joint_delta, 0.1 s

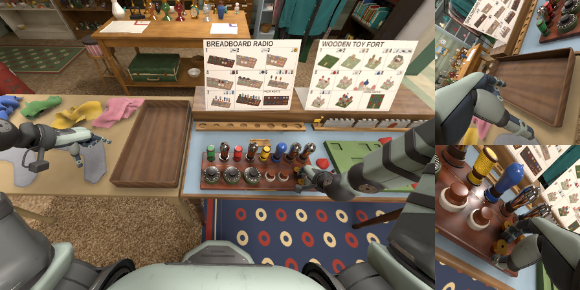R joints 137 24 -17 137 -9 39 -24, 391 -309 814, 0 0 -100, 98 -18 0, 33, tips 12 16 105, 20 62 105, 5 62 105, -9 34 55. L joints 151 10 -58 117 -62 -18 -54, 402 387 975, 0 0 -100, -86 50 0, 61, tips 12 11 103, 13 -89 104, 5 -36 62, -9 -34 55. Torso joints 671. Base. Camera 126 9 1397, 59 1 -80, 2 -100 1

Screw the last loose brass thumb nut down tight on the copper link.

R508549413464316377192500t500500500i500500500m500499500r500500499 L500500500499500500501501t500500500i500499500m500500500r500500500 B500500500
